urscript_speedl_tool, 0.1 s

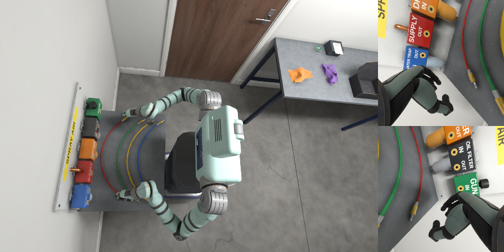R -112 1286 519, -19 88 43, -97 -9 -24, 17, tips 14 18 90, 14 59 92, 5 37 62. L -99 1284 23, -16 88 -44, 98 9 -19, 17, tips 14 -18 90, 14 -59 92, 5 -37 63. Base. Camera 1391, 18 93 33, 98 -19 0

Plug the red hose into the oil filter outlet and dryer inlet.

speedl(in_tool([0.026, 0.027, 0.078, 0.42, 0.30, 0.91]), a=5) # right
rq_move(210) # right
set_thumb([0.000, 0.010, 0.000]) # right
set_index([0.013, -0.037, -0.010]) # right
set_middle([0.000, 0.000, 0.000]) # right
speedl(in_tool([0.066, -0.017, 0.058, -0.53, 0.31, -0.89]), a=5) # left
rq_move(209) # left
set_thumb([0.000, -0.009, -0.011]) # left
set_index([0.010, 0.039, -0.020]) # left
set_middle([0.002, -0.004, -0.017]) # left
set_base([0.000, 0.000, 0.00])
